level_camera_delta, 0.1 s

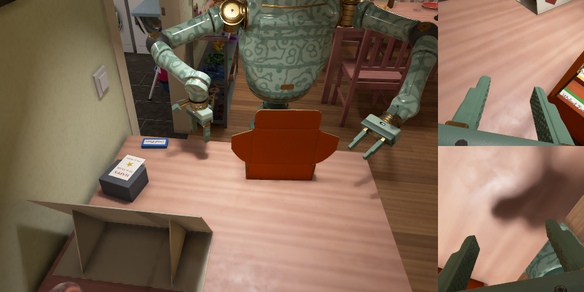R -77 725 979, 0 100 -1, -57 1 82, 76. L 442 653 784, -73 51 -46, -53 0 85, 46. Base. Camera 826, -1 63 78, 100 1 0

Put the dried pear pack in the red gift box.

R460507516500519500500 L500500500 B500500500
